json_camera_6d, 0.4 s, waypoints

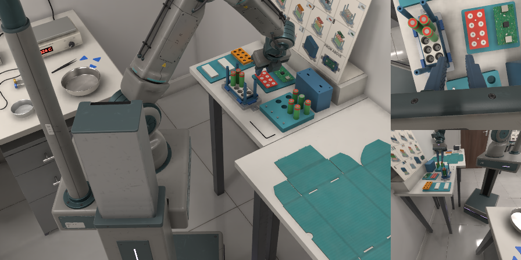R 224 -196 1561, -10 33 94, 94 -28 20, 28. Base. Camera 1899, -6 -71 -70
{"arm": {"position": [0.224, -0.196, 1.561], "rotation": [-0.327, -0.902, 0.281, 0.940, -0.278, 0.200], "gripper": 0.028}, "base": [0.000, 0.000, 0.000]}

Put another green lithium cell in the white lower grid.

{"arm": {"position": [0.323, -0.150, 1.538], "rotation": [-0.100, -0.723, 0.683, 0.993, -0.112, 0.027], "gripper": 0.028}, "base": [0.000, 0.000, 0.000]}
